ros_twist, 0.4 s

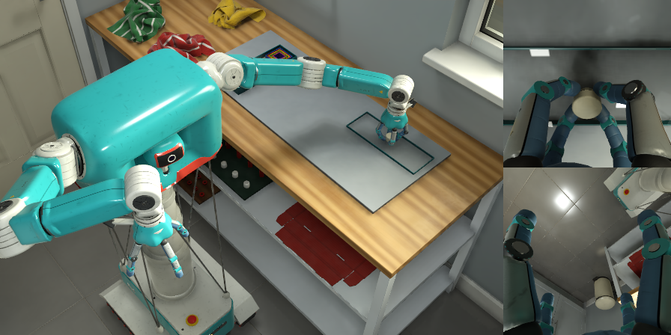R 431 -241 387, 0 0 -100, 0 100 0, 126, tips 0 -73 123, 72 0 123, 0 72 123, -72 0 123. L 372 707 35, 0 0 -100, 73 69 0, 24, tips 0 19 122, 19 0 122, 0 -18 122, -19 0 122. Base. Camera 1107 -562 1459, -50 44 -75, 67 74 -2

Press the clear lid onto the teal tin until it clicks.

right_twist: {linear: {x: 0.000, y: 0.000, z: 0.000}, angular: {x: 0.00, y: 0.00, z: 0.00}}
right_gripper: {position: 0.126}
right_thumb: {thumb_x: 0.000, thumb_y: 0.000, thumb_z: 0.000}
right_index: {index_x: 0.000, index_y: 0.000, index_z: 0.000}
right_middle: {middle_x: 0.000, middle_y: 0.000, middle_z: 0.000}
right_ring: {ring_x: 0.000, ring_y: 0.000, ring_z: 0.000}
left_twist: {linear: {x: -0.001, y: 0.000, z: 0.007}, angular: {x: 0.00, y: 0.00, z: 0.00}}
left_gripper: {position: 0.007}
left_thumb: {thumb_x: 0.000, thumb_y: -0.011, thumb_z: -0.006}
left_index: {index_x: -0.016, index_y: 0.000, index_z: -0.011}
left_middle: {middle_x: 0.000, middle_y: 0.016, middle_z: -0.012}
left_ring: {ring_x: 0.016, ring_y: 0.000, ring_z: -0.010}
cmd_vel: {linear: {x: 0.000, y: 0.000}, angular: {z: 0.000}}
